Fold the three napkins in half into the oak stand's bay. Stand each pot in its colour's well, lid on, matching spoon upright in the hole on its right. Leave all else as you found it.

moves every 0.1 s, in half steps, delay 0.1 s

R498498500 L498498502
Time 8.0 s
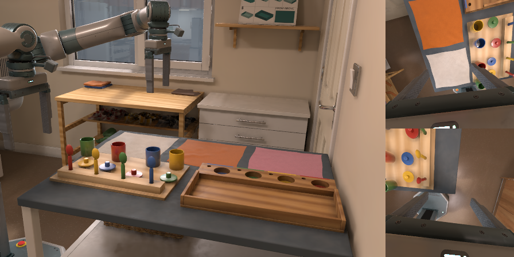C518 R393586483500600500468500405128e342529416 L471568578500600500468500405128e437513655

R498494500 L498494500
R498480500e502484502 L498480500e502484496
R498462502e502466502 L498462500e502466496
R498442502e504450502 L498442502e502450496
R496432502e504440502 L496432502e501442494
R498432502e502440502 L496432502e501442494
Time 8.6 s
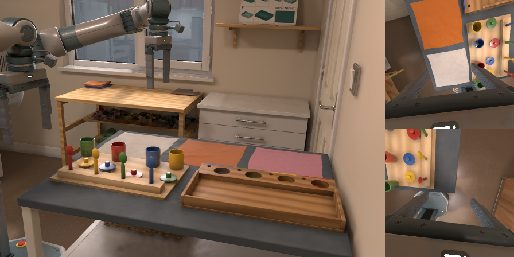C518 R393580483500600500468500405128e342523416 L471562578500600500468500405128e436506655

R498438500e502444502 L498438500e501446494
R498444500e502448502 L498444500e501448494
R498448500e504452502 L498448500e503452496
R498450500e504450500 L498450502e504450498
R498460502e504456500 L498458502e504456498
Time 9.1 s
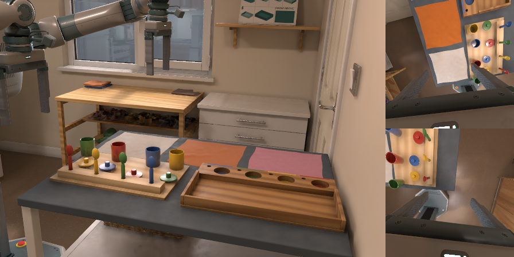C518 R393569483500600500468500405128e342512416 L471551578500600500468500405128e436495655

R498474502
hold
L498496500
hold
hold
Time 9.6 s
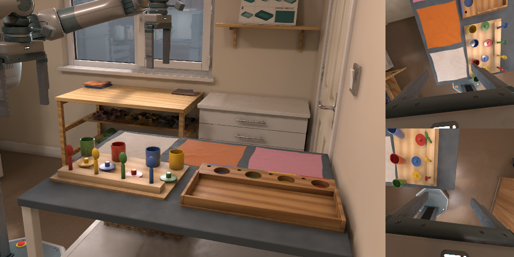C518 R393565483500600500468500405128e342508416 L471547578500600500468500405128e437492655

hold
hold
B500504498
B499510495
B498518492
B497525489
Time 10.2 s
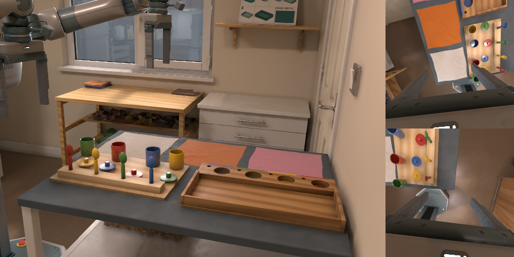C518 R393565484500600501467500406128e341508419 L472547578500600500467500406128e438492657

B496532486
R499496506 B496538482
B495545479
B495550477
B495555475
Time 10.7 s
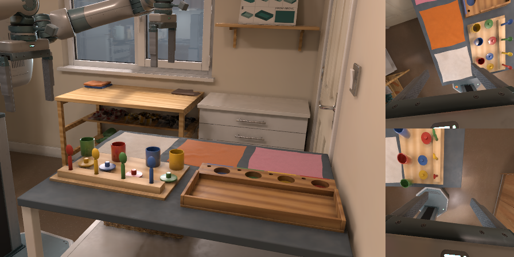C518 R391565498500600500461500408128e335508437 L476547587500600500461500408128e448492668

B495559473
B494564471
B493568469
B493571467
B493573466
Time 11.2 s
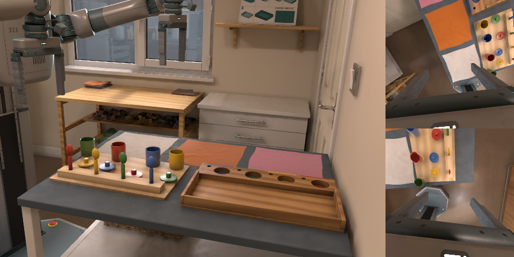C518 R391565521500600500452500412128e329508467 L485547600500600500452500412128e466492684

B494574466
B494575466
B493575465
B493575465
B493574466
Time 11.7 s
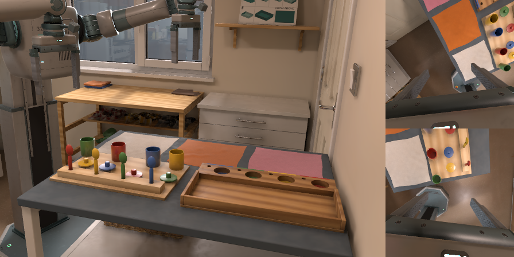C518 R394565547500600500441500419128e325508503 L497547615500600500441500419128e489492700

B493572468
B493569468
B494566470
B495562471
B495557474
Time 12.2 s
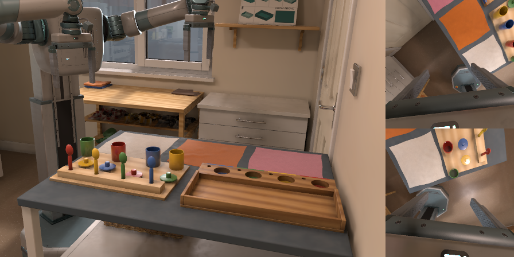C518 R400565573500600500432500427128e326508535 L510547628500600500432500426128e511492713

B495552476
B495547478
B496541481
B496535484
B497528487
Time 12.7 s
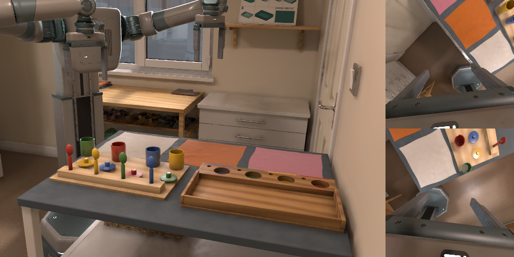C518 R406565589500600500426500432128e329508556 L520547635500600500427500432128e527492720

B498521490
B498514494
B499507497
hold
hold
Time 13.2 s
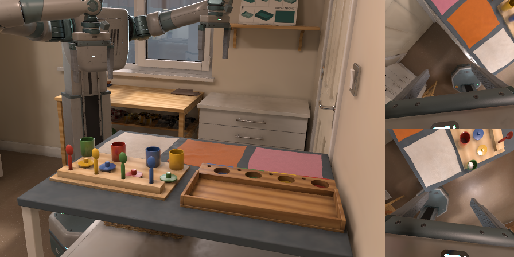C518 R408565594500600500425500434128e330508562 L523547638500600500425500434128e531492721

hold
hold
hold
hold
B502503497
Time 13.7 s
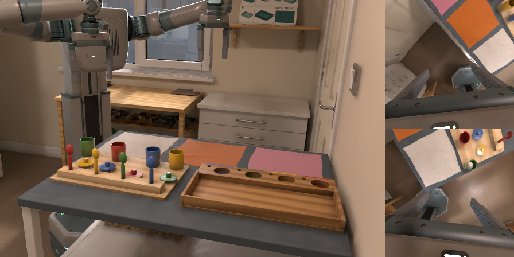C518 R408565594500600500425500434128e330508562 L523547637500600500425500434128e531492721

B507511489
B514521479
B520531470
B526539462
B531546455
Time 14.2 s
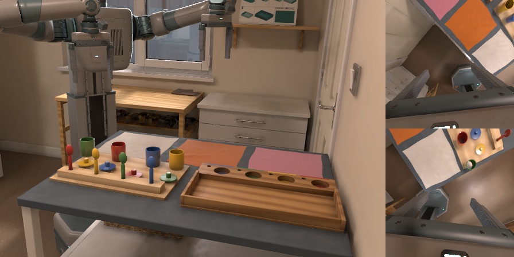C518 R410565593500600500420500440128e332508568 L528547629500600500421500439128e545492710

B535551449
B538554445
B539556442
B539556443
B538554445
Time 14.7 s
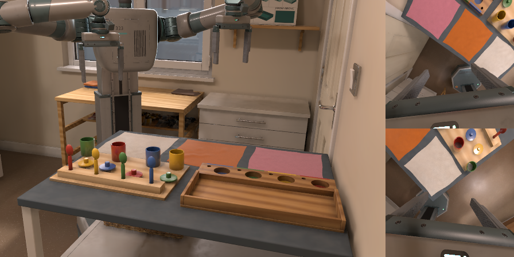C518 R419565591500600500410500456128e336508582 L541547603500600500410500456128e574492679

B535550449
B531545454
B526538461
B520530470
B514521479
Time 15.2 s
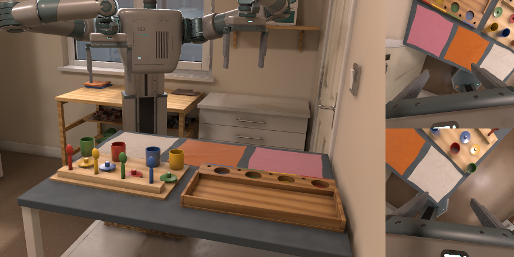C518 R426565588500600500404500471128e341508590 L549547581500600500405500470128e590491654

B507511489
hold
hold
hold
hold
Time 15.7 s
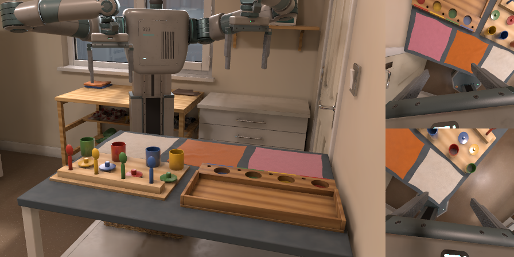C518 R426565587500600500403500474128e342508593 L548546575500600500403500474128e593491647

hold
hold
hold
hold
hold
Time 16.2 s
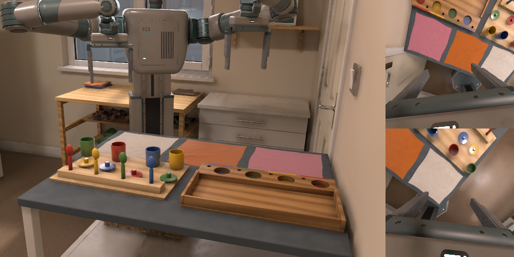C518 R427565587500600500403500474128e342508593 L549547575500600500403500474128e594492647

hold
hold
hold
hold
R503500508502500498500
R506502513505502495500
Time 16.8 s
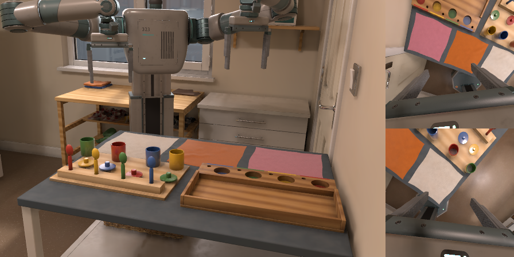C518 R426565587500600500403500474128e342508593 L549547575500600500403500474128e594492647

R511504523509502493500
R518506532515504488500
R525508541518506486500e492512503
R530506551524508481500e487512508
R537504560528510479500e483512508
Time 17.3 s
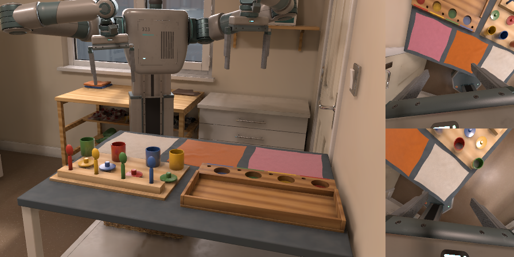C518 R430567593508599510403510478128e341510593 L549547575500600500403500474128e593492647

R544500567533514474500e481516510
R551494574539516471500e479520511
R556486578544520467500e476524515
R562476579548524464500e472530517
R568464577552530464500e472532517
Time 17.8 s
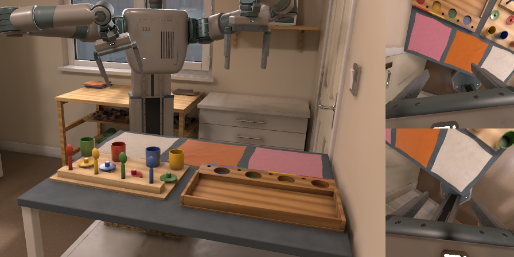C518 R440565607529590532406532494128e337514596 L549547575500600500403500474128e593492647

R571450572556534461500e472534519
R574434562562540460500e468532522 Le498498496
R576422549566544460500e463530527
R576412529570550459500e463532529
R573402505572556461500e461534531
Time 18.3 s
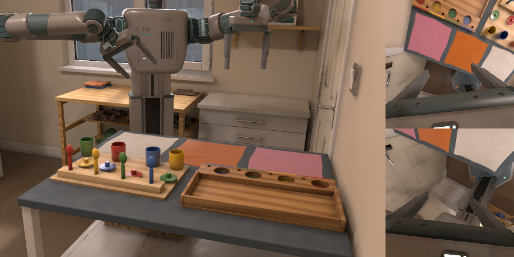C518 R452555618557565550418549529128e332518599 L549547575500600500403500474128e593491647

R568396478576562463500e462532533
R559396451580568464500e462536537
R549402422583572468500e462530537
R538412395587576471500e466530536
R527428370590578477500e472528532
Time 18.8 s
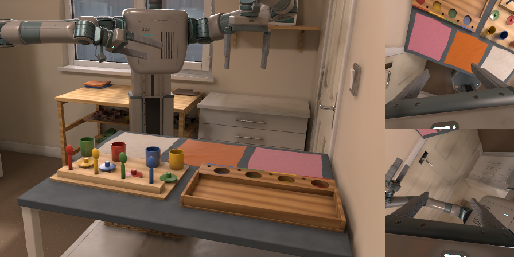C518 R465534608591519538458531585128e323524607 L549547575500600500403500474128e593491647

R515448353594578481500e477526527
R503468342601578486500
R495492339605576487500
R489512342612572491500
R486534353614570490500
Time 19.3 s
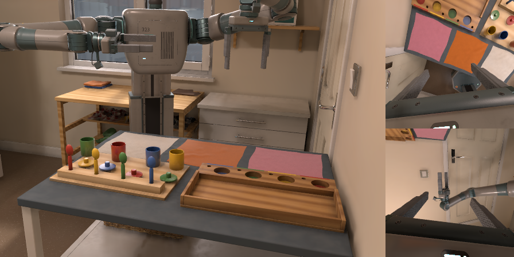C518 R467528579600499492507468594128e319528612 L549547575500600500403500474128e593491647

R484552367618566490500
R484570385620564490500
R485584405622562490500
R486598429620560492500
R484610452618560492500
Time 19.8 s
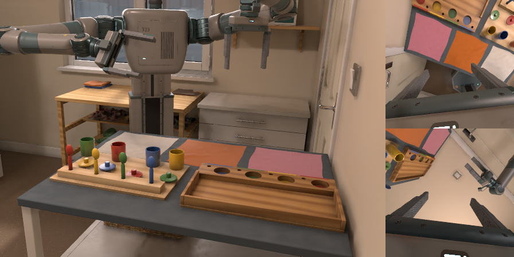C518 R464542556588515455532411533128e322531609 L549547575500600500403500474128e593491647

R479618474614560494500
R475622495611560499500
R470626516605558504500e538520467
R464624535599558506500
R458620551594556511500
